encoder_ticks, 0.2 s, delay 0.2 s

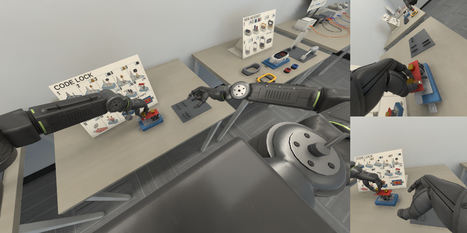R joints 94 105 -120 127 111 -15 20, 397 -302 193, 13 75 -64, 98 -17 0, 32, tips 12 8 104, 12 70 105, 5 37 62, -8 34 55, -18 33 50. L joints 87 13 -112 83 91 -31 -2, 514 -87 108, 0 0 -100, -32 95 0, 10, tips 18 -28 103, 20 -51 105, 3 -51 104, -8 -36 47, -18 -35 42. Torso joints 764. Base. Camera 115 -39 623, 48 -29 -83, -52 -86 0
3122,3243,681,3489,3315,1882,2277,32,12,8,104,12,70,105,5,37,62,-8,34,55,-18,33,50,3040,2196,776,2989,3083,1701,2028,10,18,-28,103,20,-51,105,3,-51,104,-8,-36,47,-18,-35,42,764,0,0,2048

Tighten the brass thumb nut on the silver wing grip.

3123,3244,680,3489,3316,1882,2276,33,13,8,104,12,70,105,5,37,62,-8,34,55,-18,33,49,3039,2196,780,2988,3090,1697,2017,0,7,-50,93,18,-40,101,5,-39,98,-9,-35,47,-18,-34,43,764,0,0,2048
